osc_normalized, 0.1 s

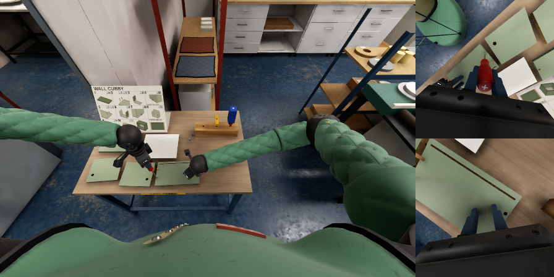R 496 97 31, 26 29 -92, 75 -66 0, 30. L 458 279 198, 0 0 -100, 77 63 0, 27. Base. Head 0 54. Camera 131 2 860, 58 0 -82, 0 -100 0

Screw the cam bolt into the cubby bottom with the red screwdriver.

[0.000, 0.000, 0.000, 0.000, 0.000, 0.000, 0.45, 0.000, 0.000, 0.000, 0.000, 0.000, 0.000, 1.00, 0.000, 0.000, 0.000, 0.000, 0.000]
